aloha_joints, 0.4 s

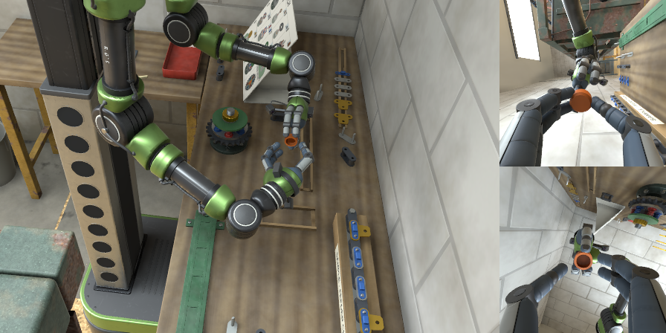R joints 27 -12 89 107 -78 141, 417 -130 1076, 11 99 -5, -91 8 -42, 43, tips 0 -31 146, 12 30 146, -12 30 147. L joints -14 -2 91 53 -77 -94, 421 -89 1072, -11 -99 5, 17 -7 -98, 21, tips 0 19 144, 12 -20 146, -12 -20 146. Torso joints 808. Base. Camera 335 -988 1894, -1 69 -72, 99 9 8
[-0.236, -0.039, 1.591, 0.922, -1.344, -1.649, 0.17, 0.000, 0.019, 0.144, 0.012, -0.020, 0.146, -0.012, -0.020, 0.146, 0.472, -0.216, 1.546, 1.869, -1.357, 2.465, 0.34, 0.000, -0.031, 0.146, 0.012, 0.030, 0.146, -0.012, 0.030, 0.147, 0.808, 0.000, 0.000, 0.000]

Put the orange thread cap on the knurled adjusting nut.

[-0.236, -0.039, 1.591, 0.922, -1.344, -1.649, 0.05, 0.000, -0.006, 0.133, 0.012, 0.002, 0.138, -0.012, 0.001, 0.138, 0.528, -0.200, 1.535, 1.851, -1.409, 2.487, 0.35, 0.000, -0.031, 0.146, 0.012, 0.030, 0.146, -0.012, 0.030, 0.147, 0.808, 0.000, 0.000, 0.000]
